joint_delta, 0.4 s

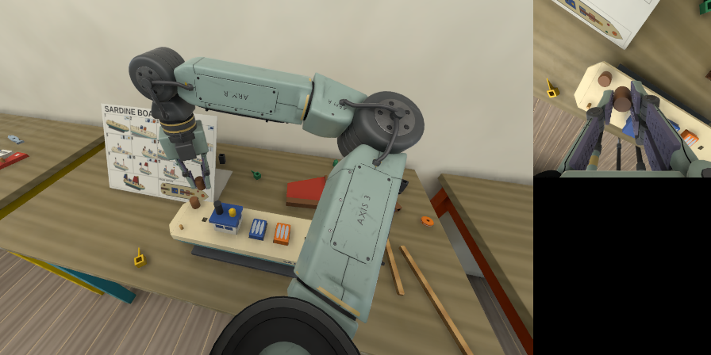R joints 23 113 -70 112 -61 98 64, 537 257 991, 0 0 -100, 53 -85 1, 22. Torso joints 600. Base. Head 12 44. Camera 236 17 1333, 70 15 -70, 21 -98 0

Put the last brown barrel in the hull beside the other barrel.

R423478507588500472675478 B500500500
